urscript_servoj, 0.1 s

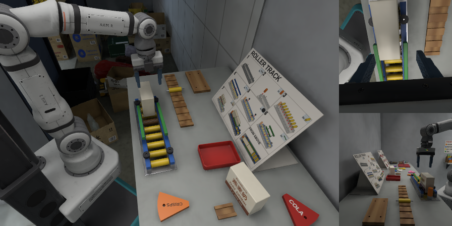R joints 23 -10 116 0 73 109, 369 -133 196, 0 -1 -100, 74 -67 0, 74. Torso joints 360. Base. Camera -152 -588 683, 60 41 -69, 56 -83 -1
servoj([0.4041, -0.1659, 2.0330, -0.0052, 1.2721, 1.9075])
rq_move(84)
set_torso([0.360])
set_base([0.000, 0.000, 0.0000])

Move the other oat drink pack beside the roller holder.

servoj([0.3184, -0.1653, 2.0687, 0.0019, 1.2310, 2.0085])
set_base([0.000, 0.000, 0.0005])
